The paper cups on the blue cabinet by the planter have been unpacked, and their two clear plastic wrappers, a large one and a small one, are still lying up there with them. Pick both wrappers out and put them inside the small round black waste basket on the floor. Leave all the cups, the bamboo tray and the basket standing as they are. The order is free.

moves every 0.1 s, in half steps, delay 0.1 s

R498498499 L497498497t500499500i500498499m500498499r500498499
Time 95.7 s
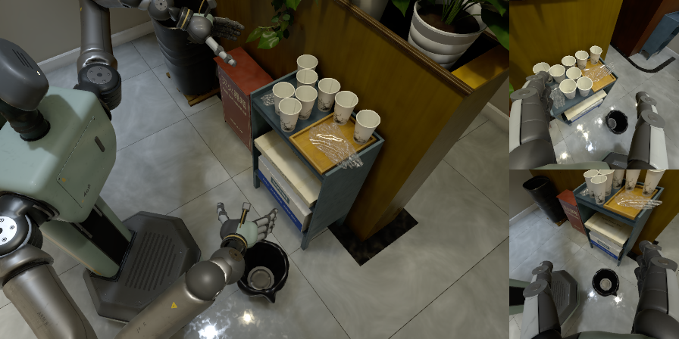C558 R491713349516558580597506476126t500425645i523574647m500574647r477574647e418692254 L481671468584554493495495400126t500576645i523426647m500426647r477426647e367659517

Lt500504497i500486493m500486493r500486493
Lt500491503
L497498500t500477507i500486492m500486492r500486492
Lt500477507i500487491m500487491r500487491
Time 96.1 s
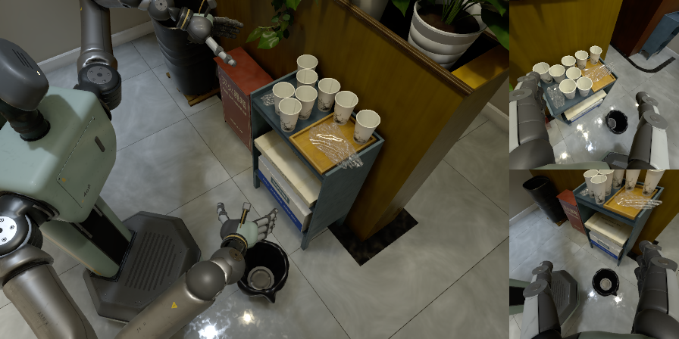C558 R491713349515558580597507476126t500425645i523574647m500574647r477574647e418692254 L481671468584554493494495400126t500573645i523415641m500415641r477415641e367659517

Lt500477506i500488492m500488492r500488492
Lt500477504
Lt500478503i500495497m500495497r500495497
Lt500484501i500498498m500498498r500498498
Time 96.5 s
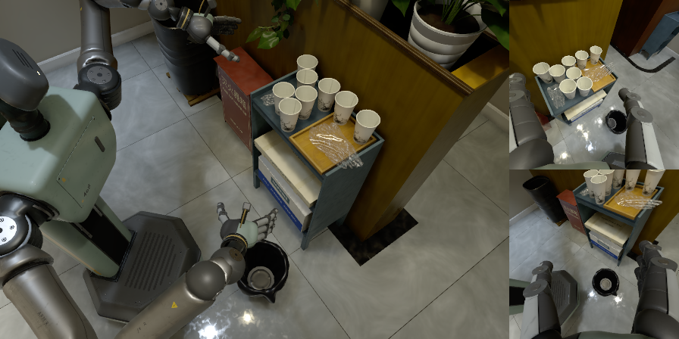C558 R491713349515558580597507476126t500425645i523574647m500574647r477574647e418692254 L481671468584554493495495400126t500546653i523401632m500401632r477401632e367659517

hold
Lt500494499
Lt500494499
Lt500494499
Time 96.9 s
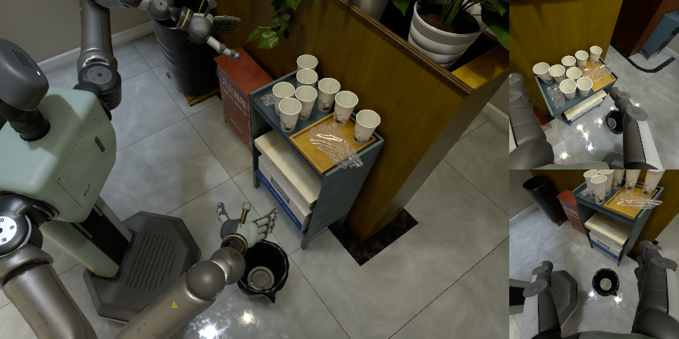C558 R491713349515558580597507476126t500425645i523574647m500574647r477574647e418692254 L481671468584554493495495400115t500533653i523401631m500401631r477401631e367659517

Lt500494499
Lt500494498
Lt500494498
L494496498t500494498
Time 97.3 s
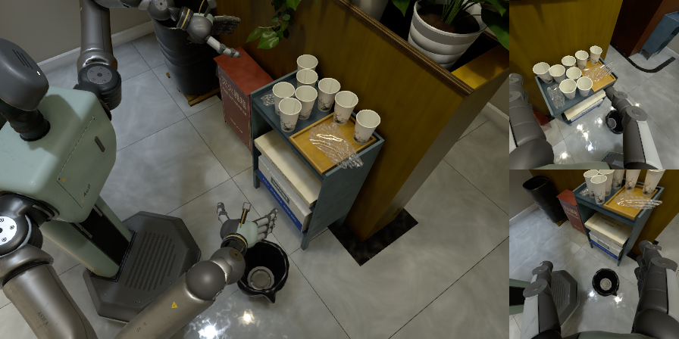C558 R491713349515558580597507476126t500425645i523574647m500574647r477574647e418692254 L481671468584554493495495400109t500527652i523400631m500400631r477400631e367659517

Lt500494498
Lt500494498
Lt500495497
Lt500495497
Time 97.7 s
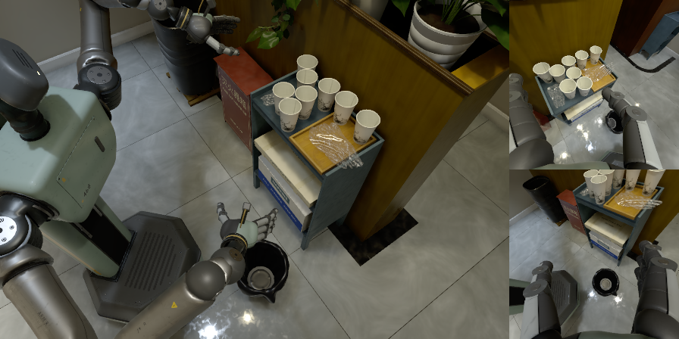C558 R491713349515558580597507476126t500425645i523574647m500574647r477574647e418692254 L480671468584554493495495400102t500520649i523400631m500400631r477400631e367659517

L499502502498498499500t500495497
L504512514492490501500t500495497
L511524527485480503500t500495497
L514532536480474502500
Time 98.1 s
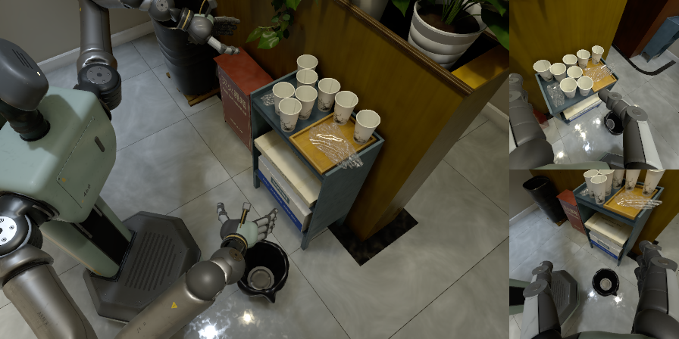C558 R491713349516558580597507476126t500425645i523574647m500574647r477574647e418692254 L481673470584554495500490400097t500515646i523400631m500400631r477400631e366659517

L514536536477472502500
L513536534477472502500
L511538533479472503500
L511542530479472503500
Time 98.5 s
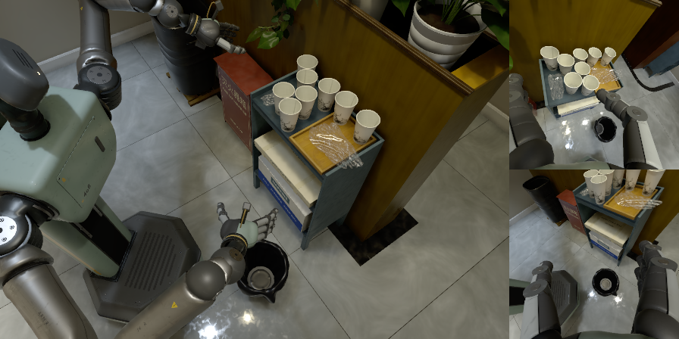C558 R491713349516558580597507476126t500425645i523574647m500574647r477574647e418692254 L485682479583555503521474406094t500512644i523400631m500400631r477400631e366660517

L511544527477472502500
L511544527477472502500
L511544525479472503500
L509546523479472503500
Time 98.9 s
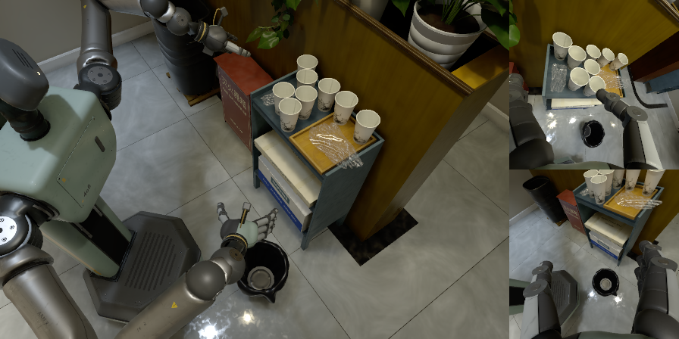C558 R491713349516558580597507476126t500425645i523574647m500574647r477574647e418692254 L488692485581558511540459418094t500512644i523400631m500400631r477400631e368660517

L508548522479472503500
L506548521477472502500
L507548519477474502500t500501500
L507548516479474503500
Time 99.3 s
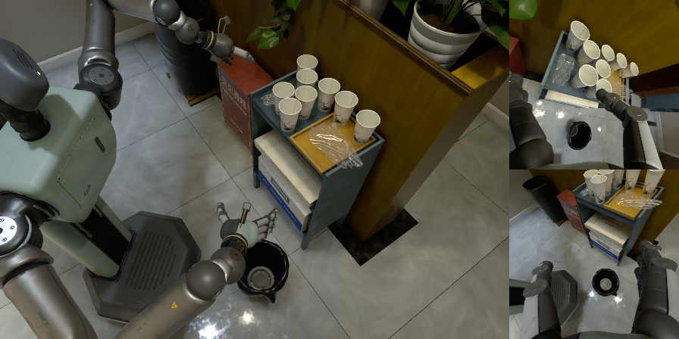C558 R491713349516558580597507476126t500425645i523574647m500574647r477574647e418692254 L490703491576562517557448437094t500512644i523400631m500400631r477400631e373660518

L507548516479472503500
L507550516479472503500e532512506
L504552517479472503500e529516506
R496498499 L506550515477472502500
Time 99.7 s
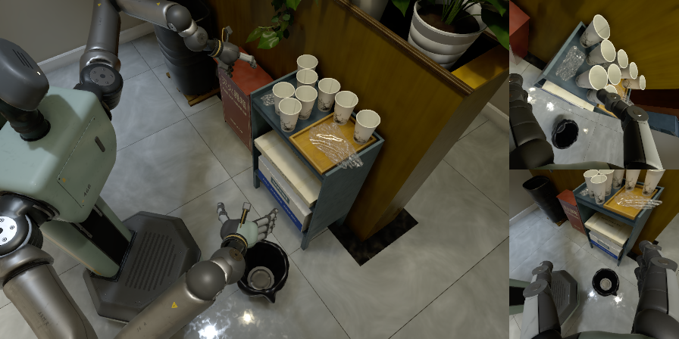C558 R491713349516558580597507476126t500425645i523574647m500574647r477574647e418692254 L492714495571567522569440459095t500513644i523400631m500400631r477400631e378661519

L506548515479472500500
L506550515479472503500
L506550515479474503500
L507550514477474502500
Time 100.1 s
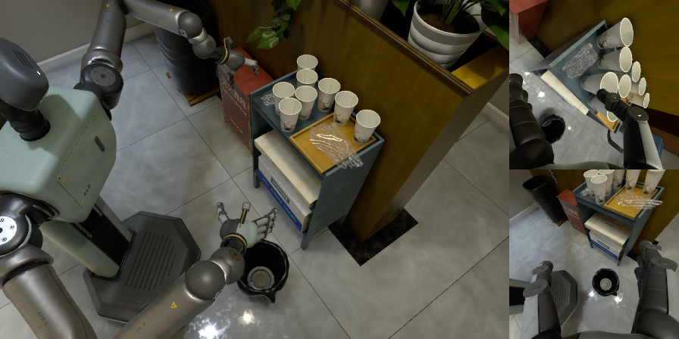C558 R491713349516559580597507476126t500425645i523574647m500574647r477574647e418692254 L494726498565572524576437485095t500513644i523400631m500400631r477400631e384664519

L508550515477472502500
L510550513479472503500
L514548512479472503500
L517548511479472503500
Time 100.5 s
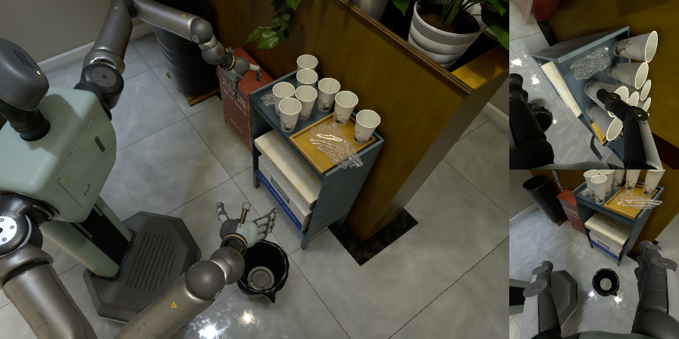C558 R491713349516559580597507476126t500425645i523574647m500574647r477574647e418692254 L496738502558578525578438512095t500513644i523400631m500400631r477400631e390666520

L517548511477474502500
L518546510479474500500
L519540508482476503500
L519532506485480503500
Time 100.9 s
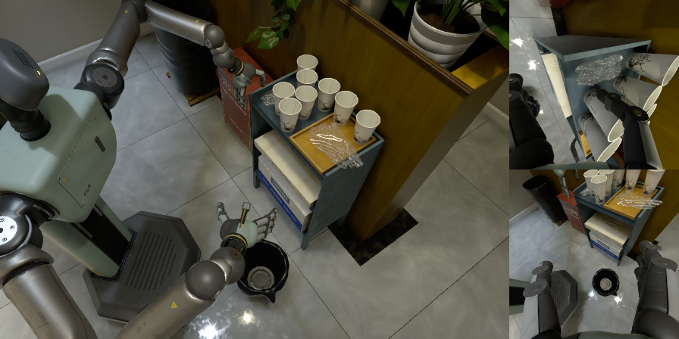C558 R491713349516559580597507476126t500425645i523574647m500574647r477574647e418692254 L500749504552583523573444538095t500513644i523400631m500400631r477400631e397671519

L516524503486484501500
L507512501
hold
hold
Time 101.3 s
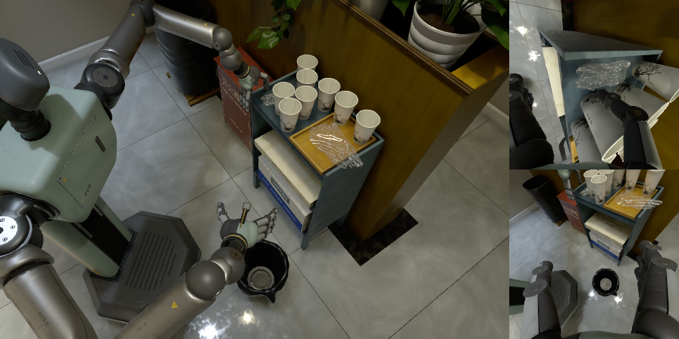C558 R491713349515559580597507476126t500425645i523574647m500574647r477574647e418692254 L504753505549585521570448549095t500513644i523400631m500400631r477400631e402674519

L497498497
L498498499500498500500
L506508502
L518522510
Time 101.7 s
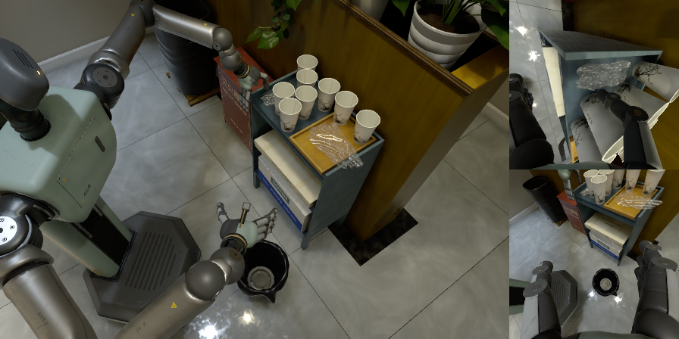C558 R491713349516558580597507476126t500425645i523574647m500574647r477574647e418692254 L504754505549585521570448550095t500513644i523400631m500400631r477400631e402674519

L527536512
L530540515
L528540513
L521536510
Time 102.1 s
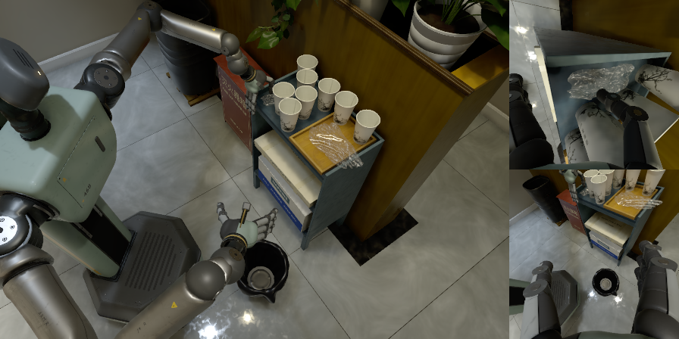C558 R491713349515559580597507476126t500425645i523574647m500574647r477574647e418692254 L510762509548585521570448550095t500513644i523400631m500400631r477400631e407678518

R497498497 L510530506
L503522503
L497514497501500498500
L490506494
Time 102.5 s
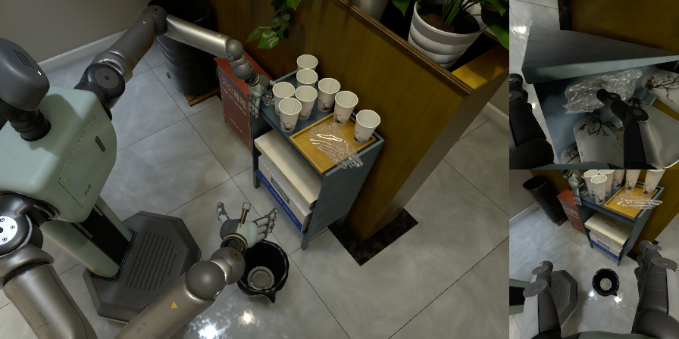C558 R491713349515558580597507476126t500425645i523574647m500574647r477574647e418692254 L513769510548585521570448549095t500513644i523400631m500400631r477400631e410682516

L479500488503500497500t500498500
L471500481504500495500t500494498
L464500477505500494500t500491495
L458500472505500494500t500489494
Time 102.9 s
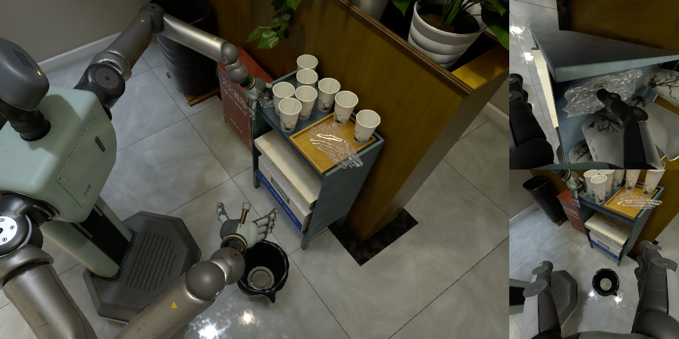C558 R491713349515558580597507476126t500425645i523574647m500574647r477574647e418692254 L509769507551583523568445548094t500512644i523400631m500400631r477400631e408680517

L458500472504498493500t500490494
L461502475504498493500t500491494
L469502481t500495497
L478502486501500498500t500500501
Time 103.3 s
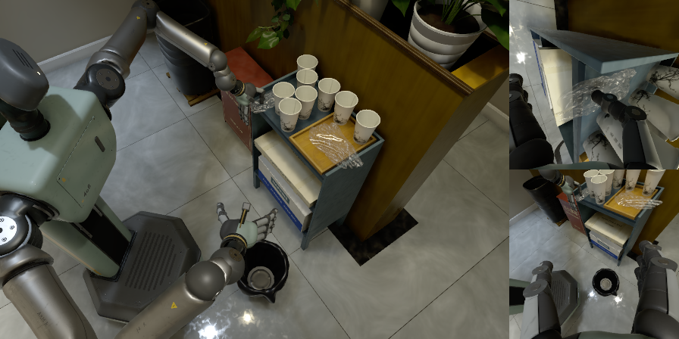C558 R491713349515558580597507476126t500425645i523574647m500574647r477574647e418692254 L501769502555579526564440547087t500505639i523400631m500400631r477400631e404676518

L486502491t500506505
Lt500512508
Lt500514507
Lt500515507
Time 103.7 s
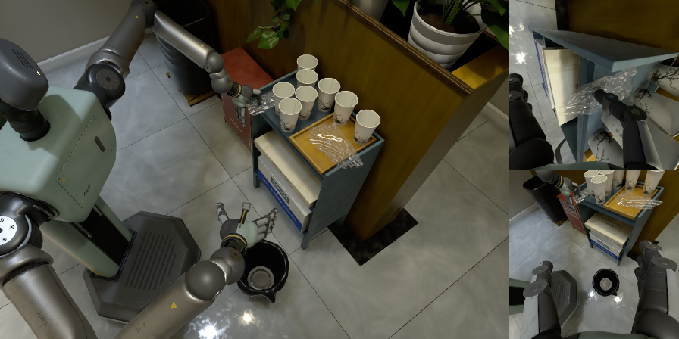C558 R491713349515558580597507476126t500425645i523574647m500574647r477574647e418692254 L498769500556579527564439547093t500511644i523400631m500400631r477400631e402675519

Lt500510503
Lt500499499i500509507m500509507r500509507
Lt500494497i500513509m500513509r500513509
Lt500493497i500513509m500513509r500513509
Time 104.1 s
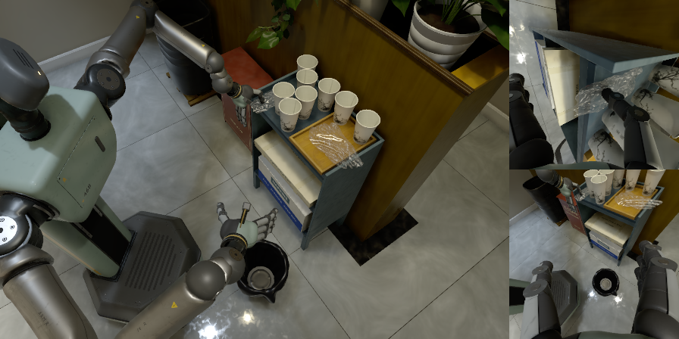C558 R491713349515559580597507476126t500425645i523574647m500574647r477574647e418692254 L499770500555579526564439547098t500520648i523404634m500404634r477404634e403675519

Lt500494497i500514508m500514508r500514508
Lt500495498i500514507m500514507r500514507
Li500514507m500514507r500514507
Lt500498500i500514506m500514506r500514506
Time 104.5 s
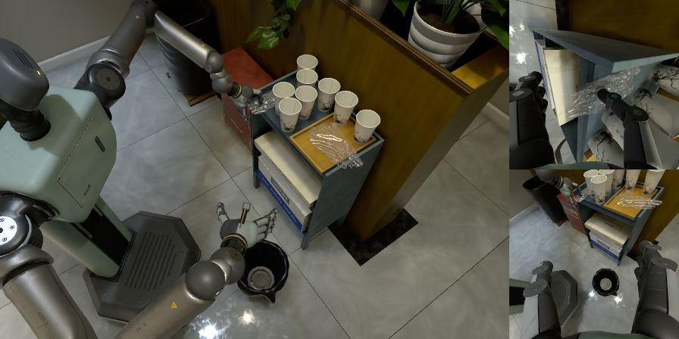C558 R491713349515558580597507476126t500425645i523574647m500574647r477574647e418692254 L499769500555579526564439547076t500514645i523421644m500421644r477421644e403675519

Lt500499500i500515505m500515505r500515505
Li500515504m500515504r500515504
Lt500499500i500515504m500515504r500515504
Lt500494496i500515503m500515503r500515503
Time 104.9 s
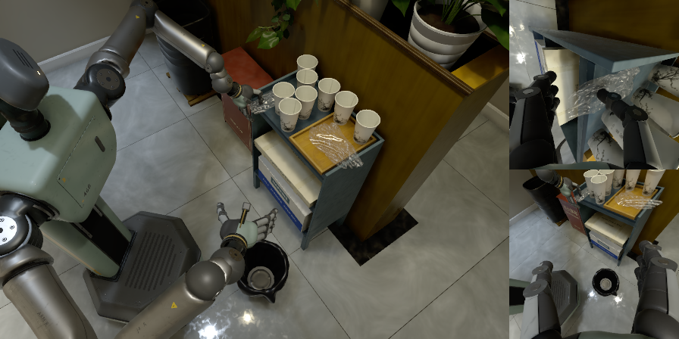C558 R491713349515558580597507476126t500425645i523574647m500574647r477574647e418692254 L499769500555579526564439547058t500513645i523438650m500438650r477438650e403675519

Li500515502m500515502r500515502
Li500515501m500515501r500515501
L497498497t500498499i500515501m500515501r500515501
L493498496t500500501i500515500m500515500r500515500
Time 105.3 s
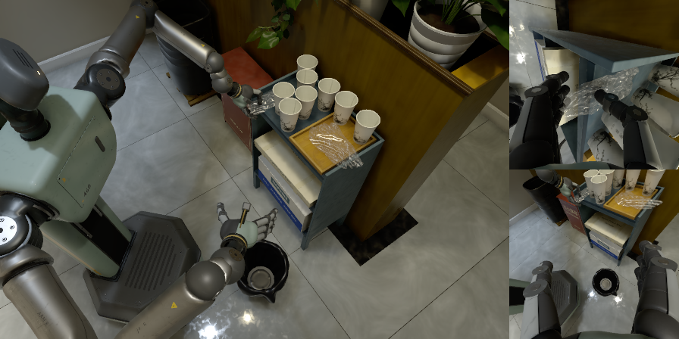C558 R491713349515558580597507476126t500425645i523574647m500574647r477574647e418692254 L499769500555579526564439547036t500509642i523455652m500455652r477455652e403675519

L491498495t500503502i500515499m500515499r500515499
L490500494i500515499m500515499r500515499
L490500494t500502502i500515498m500515498r500515498
L491498495i500515497m500515497r500515497
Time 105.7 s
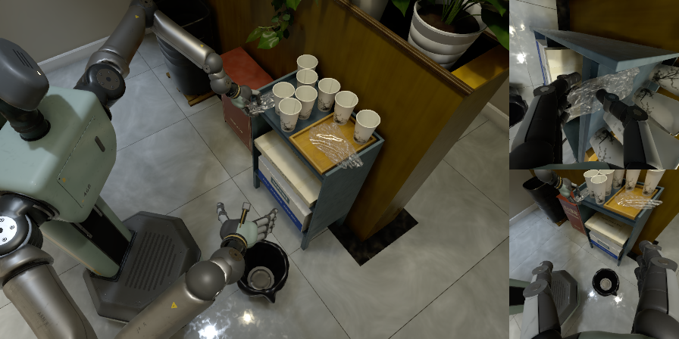C558 R491713349515558580597507476126t500425645i523574647m500574647r477574647e418692254 L497769499555579526564439547022t500513644i523473652m500473652r477473652e402675519

L495498496i500514497m500514497r500514497
Li500514496m500514496r500514496
Li500514495m500514495r500514495
hold
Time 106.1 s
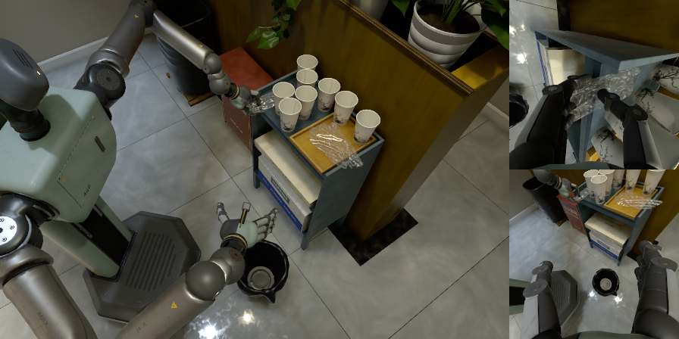C558 R491713349515558580597507476126t500425645i523574647m500574647r477574647e418692254 L496769499555579527564439547006t500514645i523490648m500490648r477490648e402675519

Li500507496m500507496r500507496
Li500505496m500505496r500505496
Li500504496m500505496r500504496
L497496497i500504496m500505496r500504496
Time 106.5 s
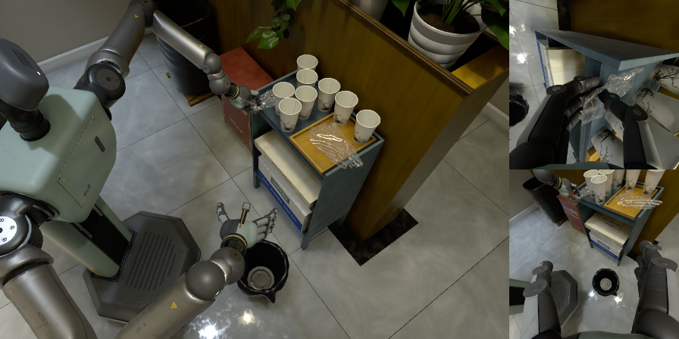C558 R491713349515558580597507476126t500425645i523574647m500574647r477574647e418692254 L496769499555579526564439547000t500514646i523499643m500497644r477499643e402675519

L489484491i500504496m500505496r500504496
L480468483i500504496m500505496r500504496
L472454474i500503496m500505496r500504496
L468448470i500502497m500506495e485490503
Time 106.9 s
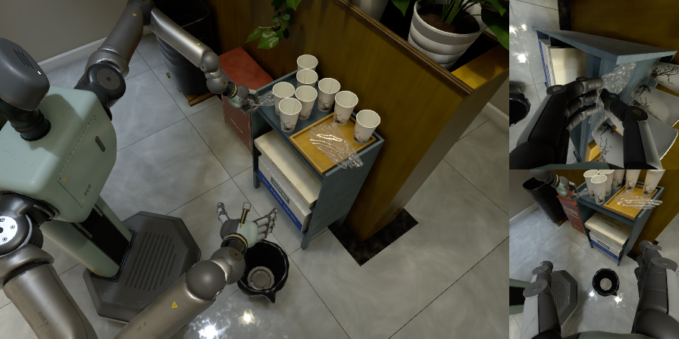C558 R491713349515559580597507476126t500425645i523574647m500574647r477574647e418692254 L493765496555579526564439547000t500515646i523504638m500499642r477504638e400673519

L469448471e487494502
L472452471m500506495e492496501
L476456472
L479462475
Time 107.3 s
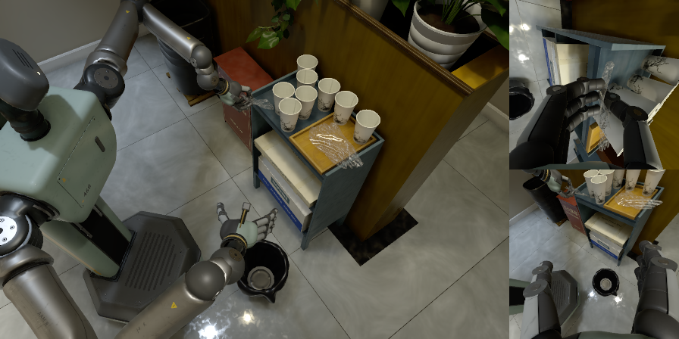C558 R491713349515558580597507476126t500425645i523574647m500574647r477574647e418692254 L487754490556579527564439547000t500515646i523505636m500500639r477506636e396670519

L481468479
L484474484
L491486489
hold
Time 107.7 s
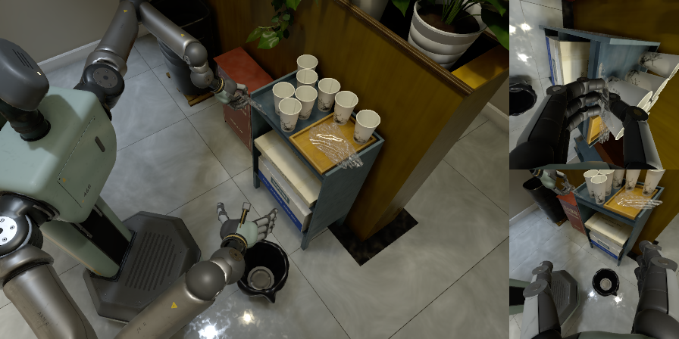C558 R491713349515558580597507476126t500425645i523574647m500574647r477574647e418692254 L484748486556579527564439547000t500515646i523505636m500500639r477506636e396670519

L498498499
hold
hold
L486504483503508500500
L476510464507516501500
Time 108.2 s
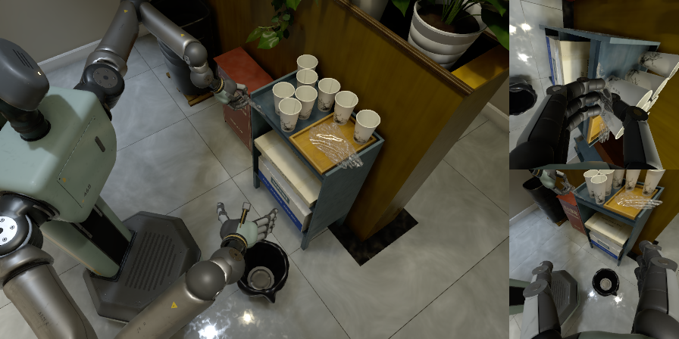C558 R491713349515558580597507476126t500425645i523574647m500574647r477574647e418692254 L484748486555579527564439547000t500515646i523505636m500500639r477506636e396670519

L473522446512522502500
L477536434512528502500
L485550427512532502500
L493556428513532503500
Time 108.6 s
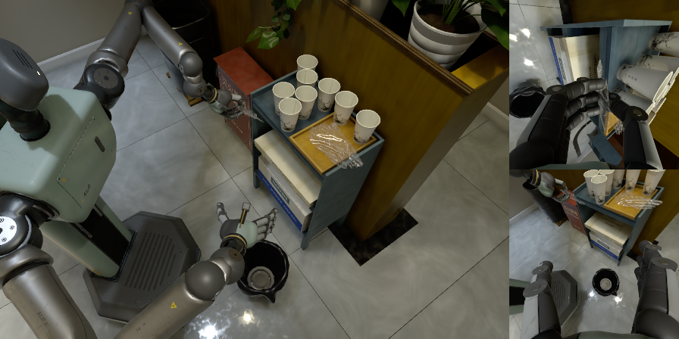C558 R491713349516558580597507476126t500425645i523574647m500574647r477574647e418692254 L479753475559578523571437531000t500515646i523505636m500501639r477506636e400673519

L500560429514532502500
L503562432514532502500
L506562434513532503500
L510564435513532503500
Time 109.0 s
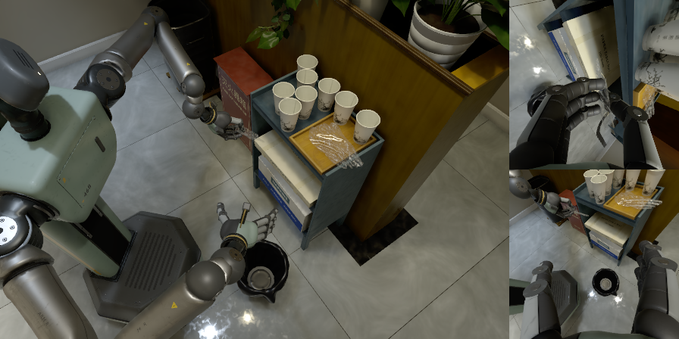C558 R491713349515559580597507476126t500425645i523574647m500574647r477574647e418692254 L479767460562577516577437506000t500515646i523505636m500501639r477506636e411684516

L512564437513532503500
L509564437514534502500
L509562437513534500500
L512562437512532502500e532550472
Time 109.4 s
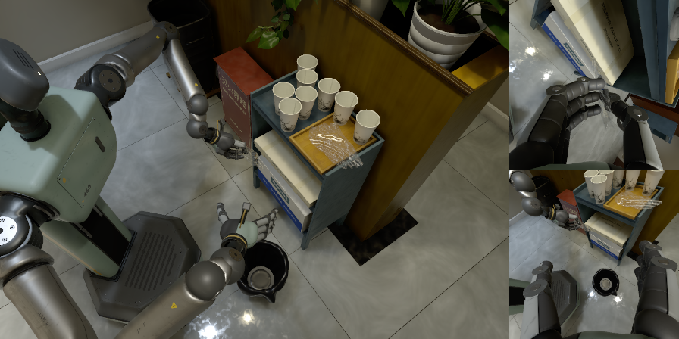C558 R491713349515559580597507476126t500425645i523574647m500574647r477574647e418692254 L482782445563577509577440480000t500515646i523505636m500501639r477506636e417696512

L513562435513534503500
L513562435514534502500
L510564435513534500500
L510562435512532502500
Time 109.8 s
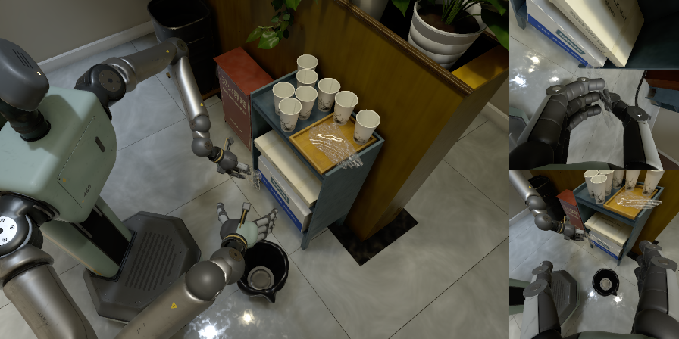C558 R491713349516559580597507476126t500425645i523574647m500574647r477574647e418692254 L485796431562578501571444456000t500515646i523505636m500501639r477506636e424707505

L510562438513532503500
L509562437513534503500
L510562435513532503500
L512562437512532502500
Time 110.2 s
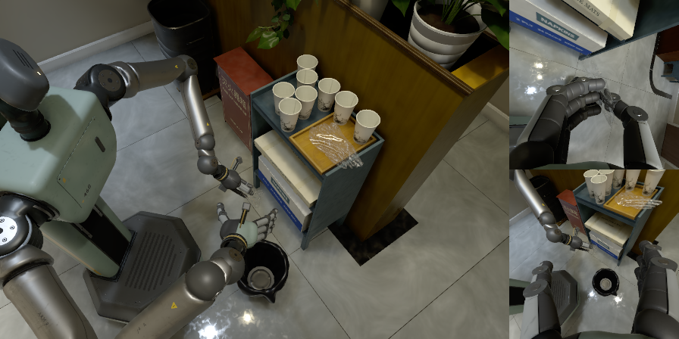C558 R491713349516558580597507476126t500425645i523574647m500574647r477574647e418692254 L488811417560580493558451434000t500515646i523505636m500501639r477506636e432718495

L512562437512532502500
L512562437514532502500
L512562437514532502500
L512562437513532503500
